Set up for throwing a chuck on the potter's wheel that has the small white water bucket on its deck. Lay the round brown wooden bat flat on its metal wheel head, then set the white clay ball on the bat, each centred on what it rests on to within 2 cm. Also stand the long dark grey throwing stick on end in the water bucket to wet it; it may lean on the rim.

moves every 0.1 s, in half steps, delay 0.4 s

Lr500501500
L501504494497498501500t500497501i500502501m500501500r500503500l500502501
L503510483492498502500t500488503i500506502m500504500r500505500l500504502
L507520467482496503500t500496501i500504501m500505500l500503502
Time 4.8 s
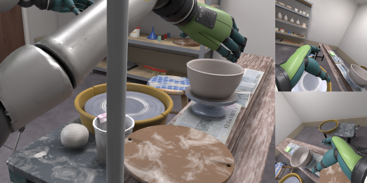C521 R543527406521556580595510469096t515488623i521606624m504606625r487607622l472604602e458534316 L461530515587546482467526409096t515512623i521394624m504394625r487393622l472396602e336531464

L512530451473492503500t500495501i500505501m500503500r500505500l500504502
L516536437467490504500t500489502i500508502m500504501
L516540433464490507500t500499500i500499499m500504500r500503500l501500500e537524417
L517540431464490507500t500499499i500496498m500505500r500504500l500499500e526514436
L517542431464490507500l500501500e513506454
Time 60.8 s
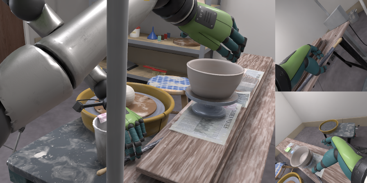C521 R543527406521556580595510469096t515488623i521606624m504606625r487607622l472604602e458534316 L502613418534588468464544583033t515476624i524428625m506429625r490460566l478461559e425519460

L498504496490478501500t500499500i500501500m500501500
L498502496490480501500t500495499i500502500m500503500r500499499l500500499
L497502498491484499500t500501500i500499500m501500500r500499500l501500500
L500502500496490500500t500496499i500503499m500502499r500500499l500500499
Lt500501501i500502500m500500501r500500501l500500501
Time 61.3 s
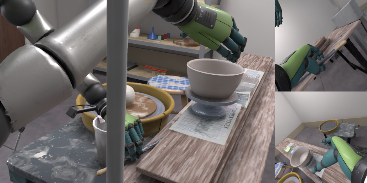C521 R543527406521556580595510469096t515488623i521606624m504606625r487607622l472604602e458534316 L502614417539586466449550569023t515472624i524433625m506434625r490460566l479461560e418524463

L501500498t500498500i500501500m500501500r500501500
Lt500494499i500502500m500503499r500500498l501500498
Lt500497500i500503500m500504500r500500501l501500500
Lt500497500i500504500m500504500r500500501
Lt500499501m500503501
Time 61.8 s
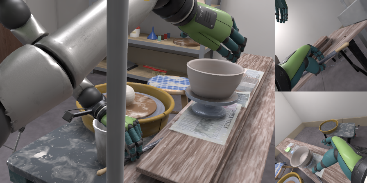C521 R543527406521556580595510469096t515488623i521606624m504606625r487607622l472604602e458534316 L502614417542584466442553561019t515470624i524436625m506436625r490460566l478461559e413527463

Lt500498500i500504500m500505500
Lt500497500i500504500m500499500
Lt500501500i500504500
Li500504500
Lt500496499i500501499m500504499r500500499
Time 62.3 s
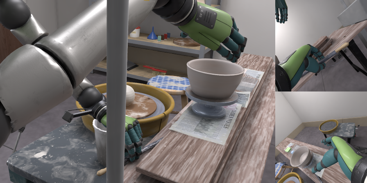C521 R543527406521556580595509469096t515488623i521606624m504606625r487607622l472604602e458534316 L502614417542584466442553561012t515466624i524439625m506440626r490460566l479461560e413527463

Lt501489497i499502499m500508498r500500497l500500498
Lt501485495i499505498m499509497
Lr500500497l501500497
Lt500495498i500503499m500503499r500500497
Lt499501501i500501500m500499501r500500497l501500498
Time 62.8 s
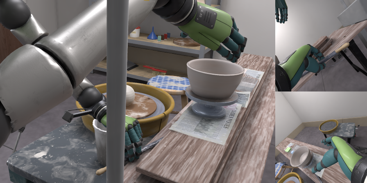C521 R543527406521556580595510469096t515488623i521606624m504606625r487607622l472604602e458534316 L502614417542584466442553561009t515466624i524443625m506441625r490460566l479461560e413527463

Lt499501501i500499500l500500498
Li499500500m500499501r500499498l500499499
Lt500499500m500501500l500499499
Li500501500
hold
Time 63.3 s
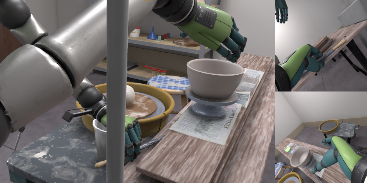C521 R543527406521556580595509469096t515488623i521606624m504606625r487607622l472604602e458534316 L502614417542584466442553561000t516459622i523445624m506447623r490460561l479461556e413527464

L500500500
L500498500499498502500m500501500
L501498498501498503500t500501500i499499500m500499500
L500498500i499498500m500498500
L500498500501500503500t500499500i499500500m500499500
L500498500t500501500i500499500m500499500
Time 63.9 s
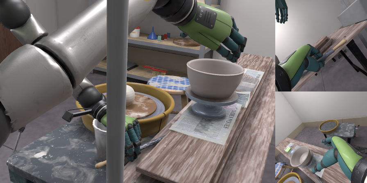C521 R543527406521556580595509469096t515488623i521606624m504606625r487607622l472604602e458534316 L501614417542584466442553561000t516459623i523445625m506446624r490459560l479460554e413527464

L500498500t500504500i500496500m500496500
Lt500509501i501494501m500492501r500500502l500500502
L500498500500498500500t499509501i501494501r500500503
Lt499501501i501501501m500501501r500500506l500501505
Lt499497501i501504500
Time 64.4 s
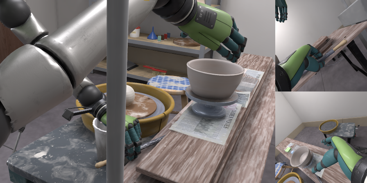C521 R543527406521556580595510469096t515488623i521606624m504606625r487607622l472604602e458534316 L501614417540585467440552561000t516460623i522444625m506445624r490459560l479460554e412526465

Li500505500
Lt500499500i500501500m500501500
Lt501494498i499503499m500503498r500500499l500500499
Lt501490497i499505498m500505498r500500497l501500497
Lt501490497
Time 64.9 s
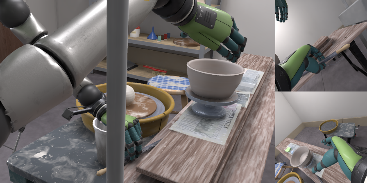C521 R543527406521556580595509469096t515488623i521606624m504606625r487607622l472604602e458534316 L501613417540585467439552560012t515467624i524440626m506440626r490460565l479461559e412526466

Lt501489497i499506498m500506498r500500497
Lr500500497l501500497
Lt501490497
Lr500500497
Lr499500497l500500498
hold
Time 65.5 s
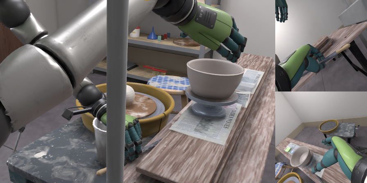C521 R543527406521556580595510469096t515488623i521606624m504606625r487607622l472604602e458534316 L501613417540585467439552560010t515466624i524441626m506441626r490460563l479461557e412526466

Lt501488496i499506498r500499497l500500498
L500496500497500501500t501487496i499507498m500507497r500499498l500499498
L499488502490500501500
L501478503484498500500r499499499
L501470505479496500500t502487496m499507497l500499499
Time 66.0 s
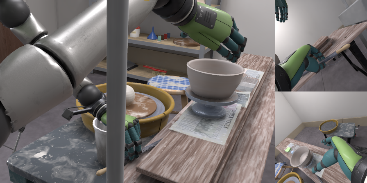C521 R543527406521556580595509469096t515488623i521606624m504606625r487607622l472604602e458534316 L501613417540585467439552560009t515465624i524441626m506441626r490460559l479461553e412526466

L501466505473496498500r500499499
L503462506469494498500
L503462506467492497500
L504462509466492494500
L503464511466492494500
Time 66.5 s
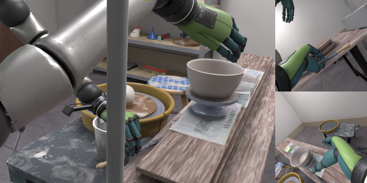C521 R543527406521556580595510469096t515488623i521606624m504606625r487607622l472604602e458534316 L501609417541582459438557554009t515465624i524441626m507441626r490459557l479459551e411526468

L506464510465490496500
L507464511465488496500
L507464511466486494500
L509466512469486494500
L511466513469484494500
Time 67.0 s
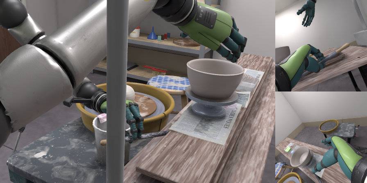C521 R543527406521556580595510469096t515488623i521606624m504606625r487607622l472604602e458534316 L502598419547565440438573530009t516466624i524441626m506441625r490458556l478459551e409527468

L511466513468484495500
L511468513468484495500
L513466514468484495500
L511468513470484496500
L509468512471484495500
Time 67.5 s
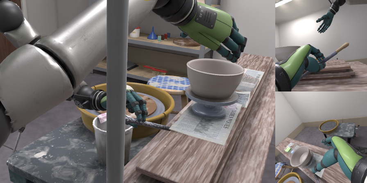C521 R543527406521556580595510469096t515488623i521606624m504606625r487607622l472604602e458534316 L505587422558542430440580498009t516466624i524441626m506441625r490458556l478459551e407530464

L509470512473484496500
L507478508479488497500
L506484506486492496500
hold
hold
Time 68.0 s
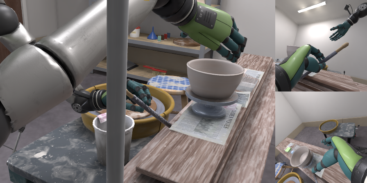C521 R543527406521556580595509469096t515488623i521606624m504606625r487607622l472604602e458534316 L509578426569518430446577466009t516466624i524441626m506442625r490458556l478459551e405532460

hold
L502488513495498504500t500486496m500505498r499499499l500499500
L504476528492494507500
L507460551487488511500
L510446566479484516500
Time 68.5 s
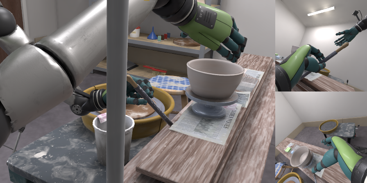C521 R543527406521556580595509469096t515488623i521606624m504606625r487607622l472604602e458534316 L510574427574509434450574455009t516466624i524441626m506442625r490458556l478459551e404533457

L511436580477482519500e438500552
L511432585477480519500e441498542
L509432584476480518500
L505436579475480520500
L490452568473480519500
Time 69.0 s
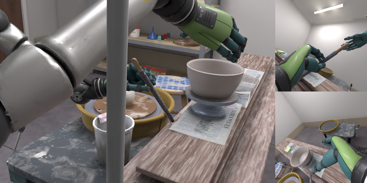C521 R543527406521556580595510469096t515488623i521606624m504606625r487607622l472604602e458534316 L512566437578509439448564443009t516465625i524441626m506441626r489457556l478458551e394534466

L470472555470482515500
L451490541468482511500
L440502532467482509500
L434510526467484509500
L434508526466484510500
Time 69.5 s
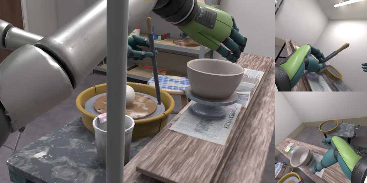C521 R543527406520556580595510469096t515488623i521606624m504606625r487607622l472604602e458534316 L513549459586511451451538422009t516465625i524441626m506441626r489457556l478458551e379536470

L435508524467484509500
L439508522470486508500
L454506519477490507500
L472504512485492505500
L487502506
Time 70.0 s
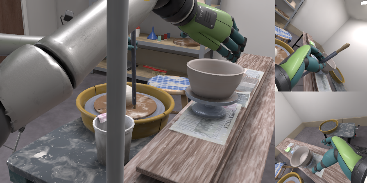C521 R543527406520556580595510469096t515488623i521606624m504606625r487607622l472604602e458534316 L498549469592507462461507408009t515465625i524441626m506441626r489457556l478458551e362542447

L495502501
hold
hold
L502512504497500501500
L503528506494500503500
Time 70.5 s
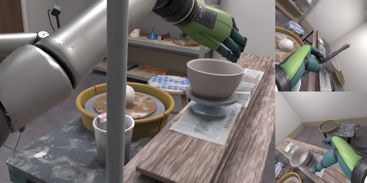C521 R543527406521556580595510469096t515488623i521606624m504606625r487607622l472604602e458534316 L487550473595506469469488406009t515465625i524441626m506441626r489457556l478458551e360541425

L505552512490500506500
L506570513487500506500
L506582517486502508500
L508586518483502509500
L509588519482500508500
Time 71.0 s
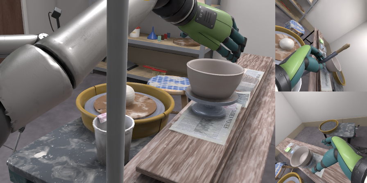C521 R543527406521556580595509469096t515488623i521606624m504606625r487607622l472604602e458534316 L487553474595506469470486406009t515465625i524441626m507441626r489457556l478458551e360541427

L508590521482500508500
L505586524483500509500
L505584524484500507500
L506568517487500506500
L504554516490500506500t502486495i499506498m499507497
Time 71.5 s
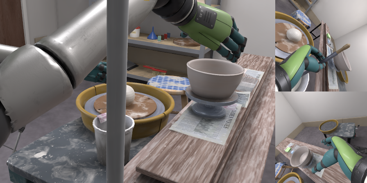C521 R543527406521556580595509469096t515488623i521606624m504606625r487607622l472604602e458534316 L489575478594507467470470409009t515465625i524441626m507441626r489457556l478458551e359541449

L503542506491502504500
L503532506491502504500
L501520505
L501512503496500502500
L500508500
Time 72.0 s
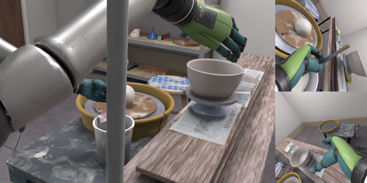C521 R543527406521556580595509469096t515488623i521606624m504606625r487607622l472604602e458534316 L491595484594508466472457414009t515465625i524441626m506441626r489457556l478458551e369536471

hold
hold
hold
Lt501493498i499504499m500503499
Lt499500500i500501500m500501500
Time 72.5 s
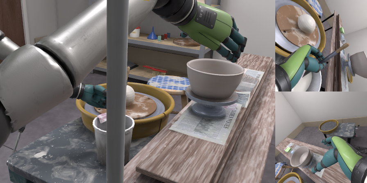C521 R543527406521556580595510469096t515488623i521606624m504606625r487607622l472604602e458534316 L491600485593508465473452416009t516465624i524441626m506441626r489457556l478458551e374534474

Lt500501500i500499500m500499500
Lt500501500i500498500m500498500
Lt500501500i500497500m500497500
Lt500502500i500497500m500497500
Lt500508500i500492500m500493500r500501504l500502503
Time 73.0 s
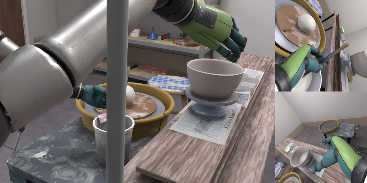C521 R543527406521556580595510469096t515488623i521606624m504606625r487607622l472604602e458534316 L491600485593508465473452416010t516466624i524440626m506440626r489457556l478458551e374534474

Lt500513500i500488499m500488499r500501503l500501503
Lr500502507l501502506
Lr500501504l501500504
Ll500500503
Lr500500502l500500502
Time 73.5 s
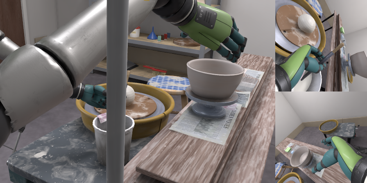C521 R543527406521556580595509469096t515488623i521606624m504606625r487607622l472604602e458534316 L491600485593508465473452416018t515469625i524435626m506436626r489458556l478458551e374534474

hold
Lr500500502
L499500502t500505500i500496500m500496500r500500502l501500501
L498500503
L497500510t500505500i500496500m500495500r500500502
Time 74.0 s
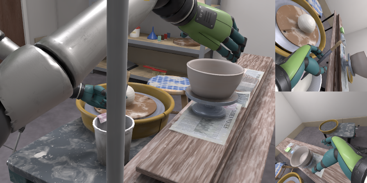C521 R543527406521556580595509469096t515488623i521606624m504606625r487607622l472604602e458534316 L491600485593508465473452416040t515480625i524425625m506426625r490459563l478460557e374534474

L495500513t500506500i500495500m500495500l500501501
L489500515t500504500
L482500515t500506500i500494500m500495500
L472500516t500503500i500497500
L466500515t500505500i500495500m500495500
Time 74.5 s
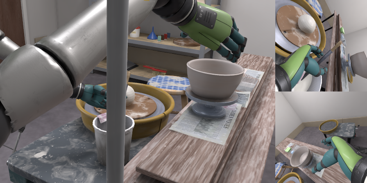C521 R543527406521556580595509469096t515488623i521606624m504606625r487607622l472604602e458534316 L491600486593508465473452416048t515485625i524422625m506422625r490459565l479460559e374534475

L460496516
L457490514t500506500i500495500m500495500
L450478515i500496500m500496500
L443462515t500506500i500495500m500494500
L438448515i500496500
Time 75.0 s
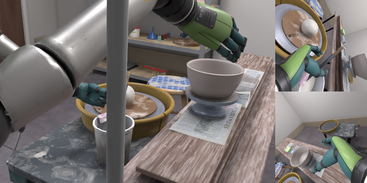C521 R543527406521556580595510469096t515488623i521606624m504606625r487607622l472604602e458534316 L485600490593508465473452416061t515491625i524415625m506415625r490460566l478461560e369532478

L437442512t500504500i500496500m500496500
L448450509
L462462506
L479478504
hold
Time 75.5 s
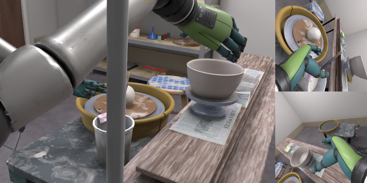C521 R543527406520556580595510469096t515488623i521606624m504606625r487607622l472604602e458534316 L470592494593509465473452416076t515499625i524408625m506408625r490460566l478461560e352528482

hold
hold
hold
hold
hold
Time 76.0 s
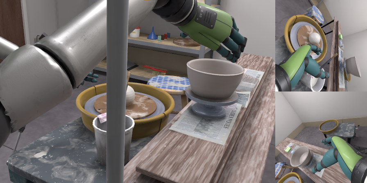C521 R543527406521556580595509469096t515488623i521606624m504606625r487607622l472604602e458534316 L462584496593509465473452416080t515501625i524406625m506406625r490460566l478461560e340524482

hold
hold
hold
hold
hold
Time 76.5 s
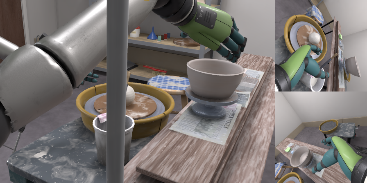C521 R543527406521556580595509469096t515488623i521606624m504606625r487607622l472604602e458534316 L462584495593508465473452416080t515501625i524406625m506406625r490460566l478461560e341524483

hold
hold
hold
hold
hold
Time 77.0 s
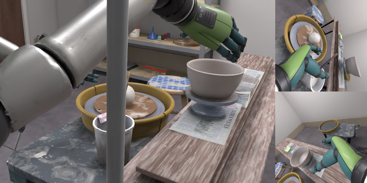C521 R543527406521556580595510469096t515488623i521606624m504606625r487607622l472604602e458534316 L462584495593508465473452416080t515501625i524406625m506406625r490460566l478461560e341524483

hold
hold
hold
hold
hold
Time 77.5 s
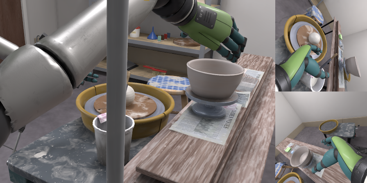C521 R543527406521556580595510469096t515488623i521606624m504606625r487607622l472604602e458534316 L462584496593508465473452416080t515501625i524406625m506406625r490460566l478461560e341524483

done
